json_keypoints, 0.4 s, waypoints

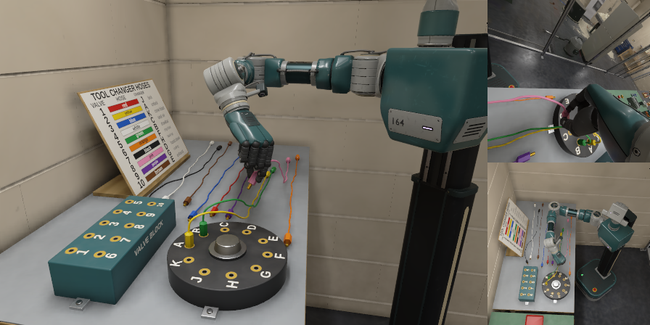R 458 -96 142, 5 -2 -100, -21 98 -3, 2, tips 17 35 124, 15 61 126, 6 45 63, -10 43 56, -22 41 51. Base. Camera 808 504 404, -45 -83 -32, -88 47 1
{"arm": {"points": [451.6, -93.7, 262.2, 460.5, -106.7, 142.7, 455.7, -84.9, 142.1], "thumb": [16.6, 35.2, 124.4], "index": [15.4, 60.5, 126.2], "middle": [6.4, 44.7, 62.6], "ring": [-9.9, 43.1, 55.5], "little": [-21.7, 41.4, 50.6]}, "base": [0.0, 0.0, 0.000]}

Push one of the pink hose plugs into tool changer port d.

{"arm": {"points": [515.0, -65.1, 259.7, 486.4, -76.1, 143.2, 486.5, -56.1, 143.1], "thumb": [16.1, 49.4, 120.1], "index": [17.7, 45.7, 121.3], "middle": [6.4, 44.6, 62.5], "ring": [-9.9, 42.6, 55.7], "little": [-21.1, 41.1, 51.0]}}
